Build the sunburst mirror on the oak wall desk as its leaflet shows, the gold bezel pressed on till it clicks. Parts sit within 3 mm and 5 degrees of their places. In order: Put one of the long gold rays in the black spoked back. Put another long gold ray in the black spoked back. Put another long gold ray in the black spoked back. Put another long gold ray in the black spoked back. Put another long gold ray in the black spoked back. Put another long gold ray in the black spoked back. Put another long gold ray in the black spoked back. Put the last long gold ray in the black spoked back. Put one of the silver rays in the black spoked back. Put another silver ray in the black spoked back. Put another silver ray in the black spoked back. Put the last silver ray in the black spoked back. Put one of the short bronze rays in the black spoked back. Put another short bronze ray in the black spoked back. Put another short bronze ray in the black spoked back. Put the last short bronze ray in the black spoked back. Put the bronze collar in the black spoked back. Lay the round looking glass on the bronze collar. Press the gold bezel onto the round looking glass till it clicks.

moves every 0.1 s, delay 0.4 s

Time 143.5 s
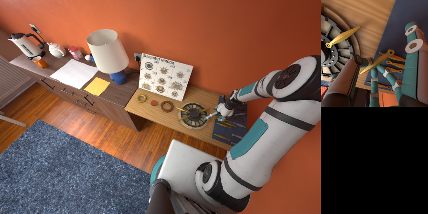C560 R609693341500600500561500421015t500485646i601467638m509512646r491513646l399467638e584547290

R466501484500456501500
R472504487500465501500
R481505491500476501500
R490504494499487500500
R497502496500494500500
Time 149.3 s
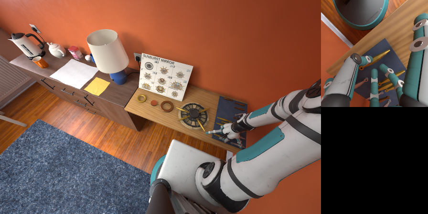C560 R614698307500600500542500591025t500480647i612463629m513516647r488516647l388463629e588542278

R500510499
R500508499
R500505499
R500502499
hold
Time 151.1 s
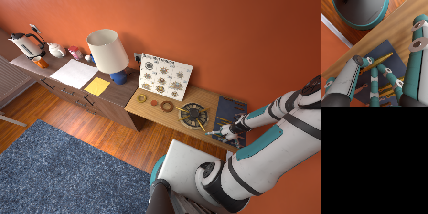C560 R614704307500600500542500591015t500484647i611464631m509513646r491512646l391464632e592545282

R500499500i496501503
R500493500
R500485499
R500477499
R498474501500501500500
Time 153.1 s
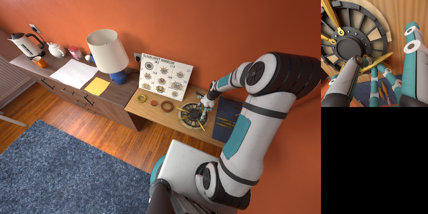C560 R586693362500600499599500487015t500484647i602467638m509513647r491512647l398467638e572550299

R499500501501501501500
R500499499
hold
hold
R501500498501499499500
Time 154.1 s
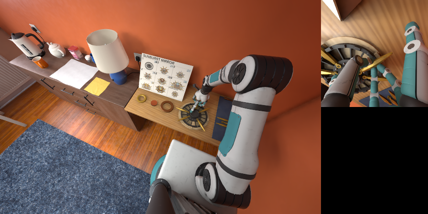C560 R580696373500600501593500462015t500484647i602467638m508512647r491512646l398467638e569557306

hold
R500500498
hold
hold
R500500499501501500500
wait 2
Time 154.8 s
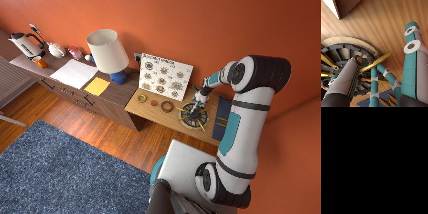C560 R580698373501600502593500464015t500484647i602467638m508512647r491512647l397467637e569557307

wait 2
Rt500502499m500498499r500499499
Rt500501500m500499500r500499500l500500501
Rt500499500m500501500r500501500
Rm501501500r499501500
Rt500499500m501501500r499501500l499500499
Rt500498500m501501500r499501500
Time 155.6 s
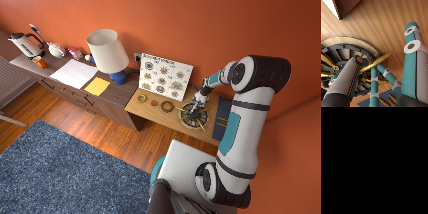C560 R580698373500600502593500463015t500484647i602467638m509512647r491512647l397467637e569557307

Rt500496500m502503500r498503500
Rm502503500r498503500l501500500
Rl502500501
hold
Rl502500502
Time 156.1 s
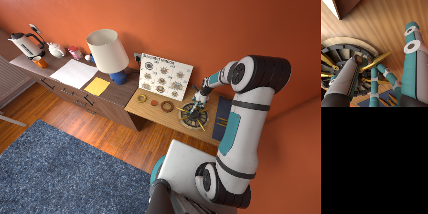C560 R580698373500600502593500463018t500483647i602467638m509513647r490513647l396467637e569557307

hold
Rl503501502
hold
hold
R500496499
R501491499
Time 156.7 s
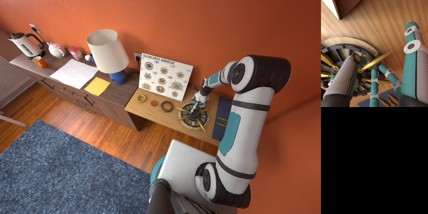C560 R580698373501600502593500463025t500479647i602467638m512516647r488516647l396467637e569557307

R503487497501499499500i501500500l501500500
R507487494500495499500i506498496l494498496
R518491486500485500500i508498494l492497494
R531496476500476500500i505498495l492497494
R541498469499469500500t500501499i504499497l495498495
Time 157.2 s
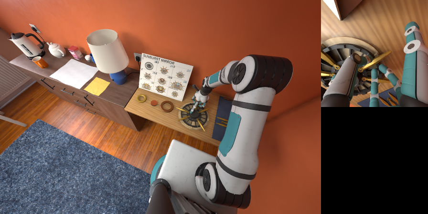C560 R580697373501600502593500463025t500479647i602467638m512516647r488516647l398467638e569556306

R546499466499464499500i504499496l496498496
R547499464499463499500i504499496
R546499464499463499500
R545499465499463499500l499500499
R545499466499463499500
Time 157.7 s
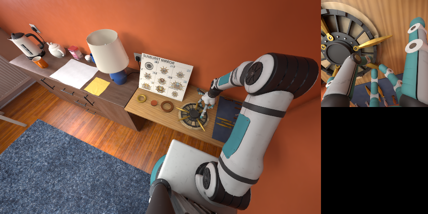C560 R590693365501600503600500490025t500479647i608465633m512516647r488516647l391465632e575551300

R545500466499464500500
R543506467499465500500
R539511470499468499500
R527512479499478499500
R514509489499488499500
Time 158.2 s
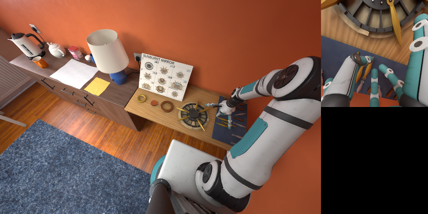C560 R618693345500600502578499563024t500480646i612464629m512516647r488516647l388463629e587549291

R505505496
hold
R500499499500500500500
hold
hold
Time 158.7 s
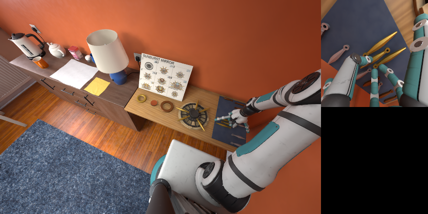C560 R635698332499600500539500592024t500480646i612464629m512516647r488516647l387463629e597552288

hold
hold
hold
R499499500
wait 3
R503500497
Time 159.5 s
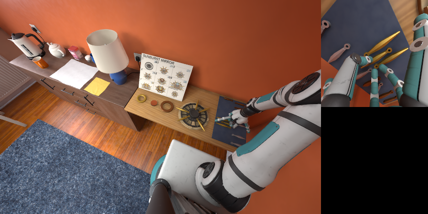C560 R636698332499600500538500592024t500480646i612464629m512516647r488516647l387463629e597552288

R506500496
R510500495
R511499494
R510499494
R507499495500500499500
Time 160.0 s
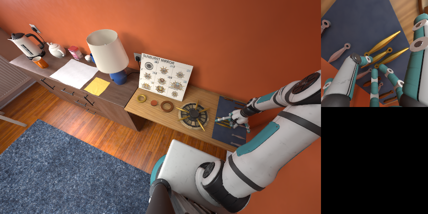C560 R636698331500600500538500592024t500480646i612464629m512516647r488516647l387463629e598552288

R504499497
R501499499
hold
hold
R499502498
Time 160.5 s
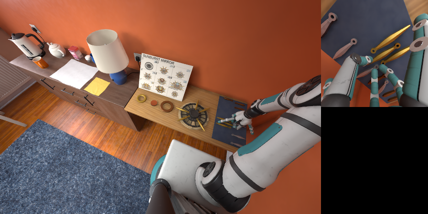C560 R641698329500600500538500592024t500480646i612464629m512516647r488516647l387463629e600553286

R498504498
R499506498
R499507498
R499506498
R499503498
R499501496
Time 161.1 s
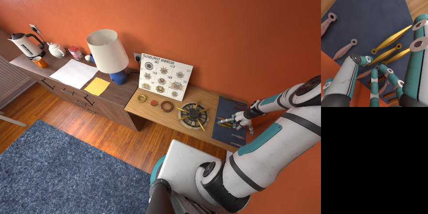C560 R641699329500600500538500592024t500480646i612464629m512516647r488516647l387463629e600553287

R498500494
R497499493
R497499493
hold
hold
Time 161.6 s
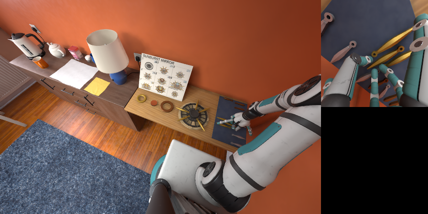C560 R641702328500600500538500592024t500480646i612464629m512516647r488516647l387463629e601555287

R501500502
R502500504
R501501503
R500502500
R500502499
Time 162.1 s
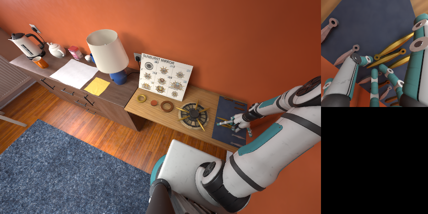C560 R640702326500600500538500592024t500480646i612464629m511516647r488516647l387463629e601554287

R500502499
hold
Rm501500500
hold
hold
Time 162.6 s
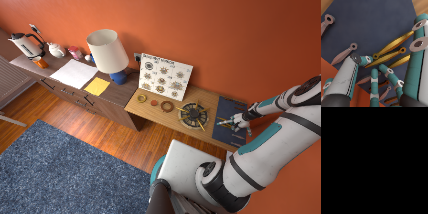C560 R640703327500600500538500592024t500480646i612464629m511516647r488516647l387463629e602555288

Rt500503500m498497500r502497500
Rt500504500m497496500r503496500
Rt500504500
Rt500504500m497495500r503495500
Rt500504500m497495500r503496500
Rm498497500r501498500
Rt500503498i499500502m497496497r502497498l502501502
Ri497501503m497496497l504501504
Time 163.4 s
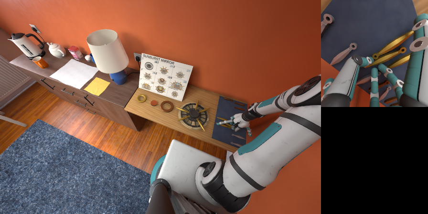C560 R640704327500600500538500592018t500483646i612464629m510514647r490513647l387463629e602555288

Rt500503499i496501504m497496498r502497499l505501504
Rt500503499i494502505m498497499r501498499l506502505
Ri494502505l506502505
Ri495502504l505502504
Ri495502503
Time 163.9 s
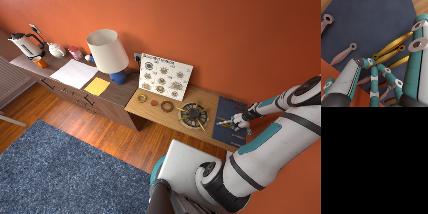C560 R640704327500600500538500592010t500487646i612464630m508511646r493509646l389464630e602555288

R500496499
R500487499
R500478501500499500500
R500474504500497500500i500500501l501500501
R499479519500487500500
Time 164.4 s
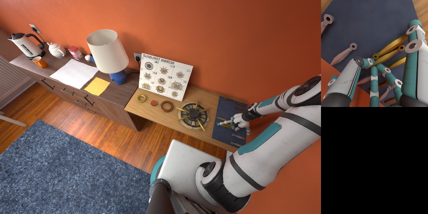C560 R640704327500600500538500592009t500487646i604466637m508511647r493509646l397466637e602555288

R499489531500480500500t500498501i511496492m500501500r500503501l490497492
R499498521500487501500t500500501i508497493m498498499r501500500l492498494
Rt500501500i503499498l497499498
R501499498500500500500i499500501l501500501
Rt500498501i503499498m500501500r500502501l499500499
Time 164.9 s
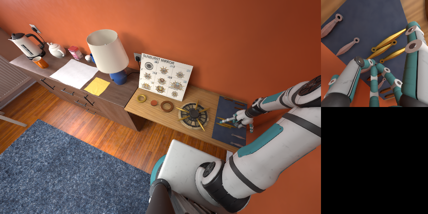C560 R640694331500600500529500596006t500490645i602467638m507509646r493507645l397467638e597550285

R500499499t500499500i505498495m499500499r501501500l496499496
Rt500501500i503499497m498499499r502500500l498499498
Rt500501499m499499499r501501499l497499497
Rt500496500i504499496m502503500r498504500l496499496
Rt500491501i504499496m505507501r496508501l496499496
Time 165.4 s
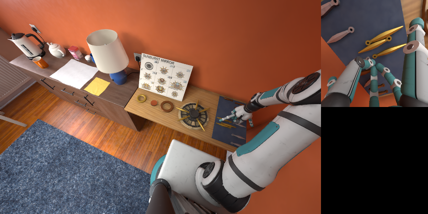C560 R640693336500600500518500598006t500489646i609465633m507509646r493508646l391465633e597552288

Rt500490501i503499498m505508501r495508501
Rt500494501l498499498
Ri504499496
Ri503499497
Rl496499496
hold
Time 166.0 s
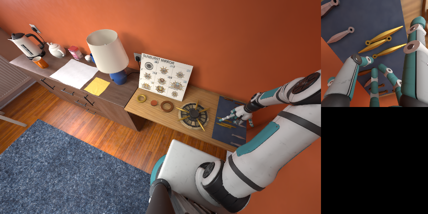C560 R640693336500600500518500598019t500482646i609465633m510514646r490514646l391465633e597552287

hold
R494500502500503500500
R487502505500506500500
R481507508500510500500
R477511509500512500500
R479510508501510500500
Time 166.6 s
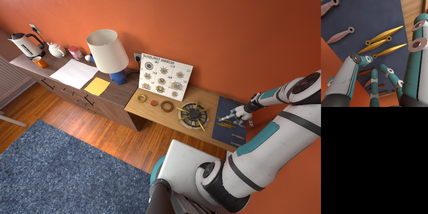C560 R640693336500600500519500598025t500480647i613463629m512517647r488517646l391465633e597552288

R485507505501507500500
R492503502501504500500
hold
hold
R501499499500500500500
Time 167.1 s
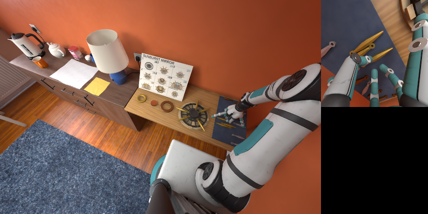C560 R630698341500600500536500593026t500480647i613463629m512517647r488517646l391465633e594553291

hold
R500499499
hold
R499502498
R499506498
R499509498499501500500
R500510499
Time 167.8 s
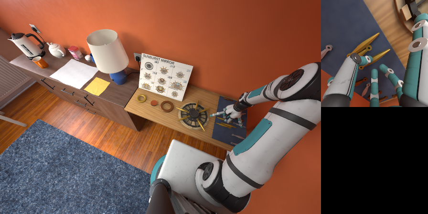C560 R628698341500600500538500592026t500480647i613463629m512517647r488517646l391465633e593553292

R500508499
R500505499
R500502499
hold
hold
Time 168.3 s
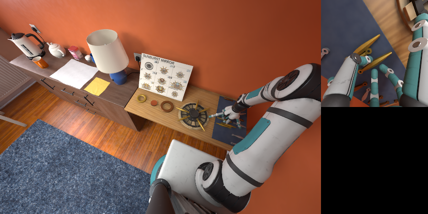C560 R628703341500600499539501592026t500480647i613463629m512517647r488517646l391465633e595555294

Rt500503500m498497500r502498500
Rt500505500m497496500r503496500
Rt500505500
Rt500504500m497496500r503496500
Rt500503499i499500501m498497499r501498499l497499497
Rt500503498i495502504m498497498r501498498l499499499
Rt500504498i494502505m497496498r502497498l501500500
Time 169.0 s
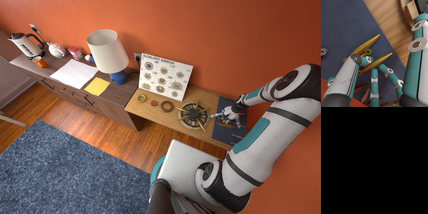C560 R628704341500600499539500592022t500482647i613463629m511515647r489515647l391465633e595556295

Ri494502505l501500501
Ri496501504m498497499l501500501
Ri496501504
Rt500504498i496501503
R500496499i500500499l501500500
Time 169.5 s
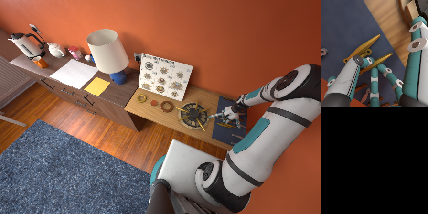C560 R628704341500600499539501592016t500485646i608465633m509513647r491513646l392465634e595556295

R500487499
R500478499i499500500
R499473499501499500500i497501502l504502503
R490478497500493500500
R477489495500484500500
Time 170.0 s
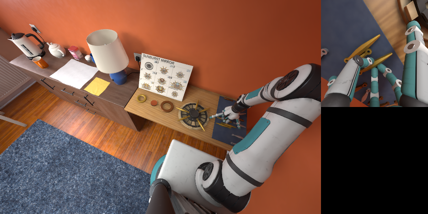C560 R628702341500600499539501592015t500485647i604466637m509513647r491513646l394465635e595556295

R460497492500473500500
R444499489500463500500
R434499487500457501500
R431499486500455501500
R431500486500455500500
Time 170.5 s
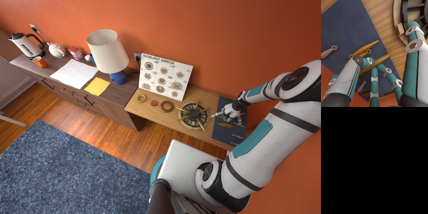C560 R621693340500600500522500597015t500485647i602467638m509513647r491513646l398467638e589549289

R432500486500455500500
R436501487500457501500m499496498r500497499
R442503488500461501500
R456505490500471501500
R475505494500483501500
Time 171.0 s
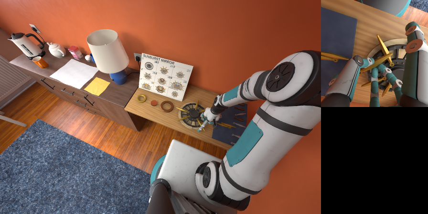C560 R584693333501600500443501582015t500485647i602467638m509513647r491513646l398467638e572541286

R490503497499492502500
hold
hold
R500499499
hold
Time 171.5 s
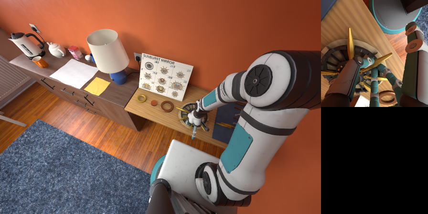C560 R561695328501600500409501541015t500485647i602467638m509512647r491513646l398467638e560540286

R500500499
R501502500500499500500
R501504500499498500500
R501505500
R500505499500499500500
R500503499
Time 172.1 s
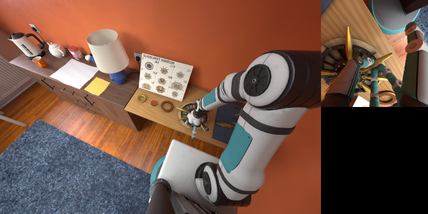C560 R560696328500600499408500539015t500485647i602467638m509512647r491513646l398467638e559540286

hold
R501500499
hold
hold
hold
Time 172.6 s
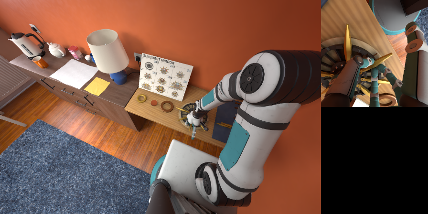C560 R560698328500600498407501537015t500485647i602467638m509512647r491513646l398467638e559542289

hold
hold
R501500498
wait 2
R501499499499500501500
hold
R500500499t500503499m499497499r500499500
R500500499500500500500t500501500m500499500
Rt500499500m500501500r500501500
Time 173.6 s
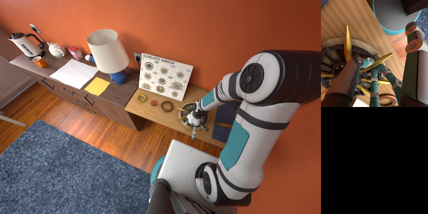C560 R561698328500600499407501536015t500485647i602467638m509512647r491513646l398467638e559542289

hold
Rm501501500r499501500
Rt500499500r499501500
Rt500497500m503503500r498503500
Rt500496500r498502500
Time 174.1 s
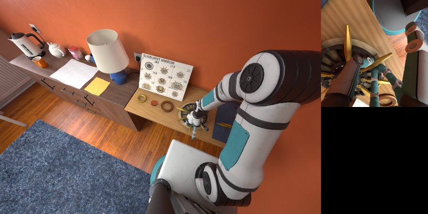C560 R561698328500600499407501536016t500484647i602467638m509513647r490513647l398467638e559542290

hold
hold
hold
hold
R500495499
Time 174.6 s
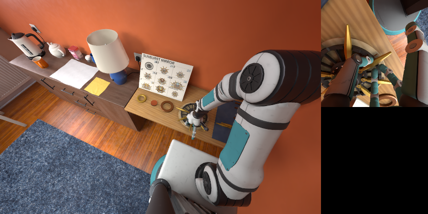C560 R561698328500600498407501536023t500481647i602467638m512516647r489515646l398467638e559542290

R501491499
R504488499500502500500i503499498l498499498
R510487498500506500500i507498495l494498495
R526491499500516500500i508498494r500501500l492497493
R544497500500526500500i507498494l493497494
R559500500500534499500i505498496l495498496
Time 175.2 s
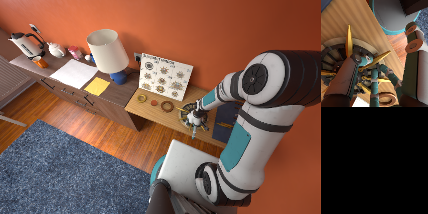C560 R561696328500600498407501537024t500480647i602467638m512516647r488516647l398467638e559541288

R568500500500540499500i504499497
R571499500501543498500l498499498
R572499500501544498500
R572499500500544498500l499500499
R572500500500543499500
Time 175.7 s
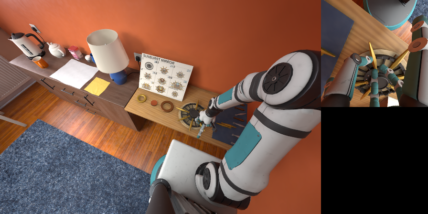C560 R583693329499600498433501574025t500480647i612464630m512516647r488517647l389464630e568540285

R564505500500538499500
R553510500500531498500
R534511500500521498500
R517510500500511499500
R506505500
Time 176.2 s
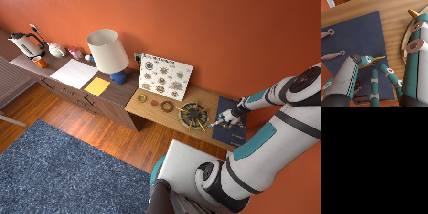C560 R621694329499600499509501600025t500480647i613464629m512516647r488517647l388464629e587545284

hold
R500499499501500499500
hold
hold
hold
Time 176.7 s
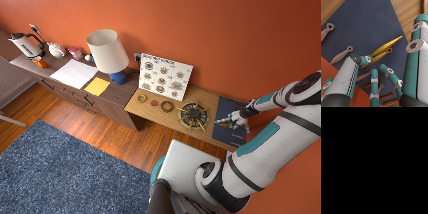C560 R634698329500600499536501593025t500480647i613464629m512516647r488517647l387464629e597551287

hold
R499499500
hold
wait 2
R499501497
R499504496500500501500
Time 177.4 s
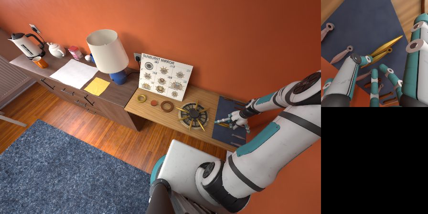C560 R634698329501600500536500593025t500480647i613464629m512516647r488517647l387464629e597551287

R499506496
R500506497
R500505498
R499503498
R498501496
R497500493
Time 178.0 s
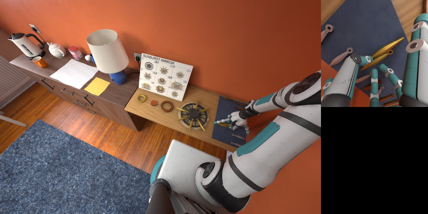C560 R634700328500600500536500593025t500480647i613464629m512516647r488517647l387464629e597552287

R497499491
R497499491
R498499494
R499499498
R501500503
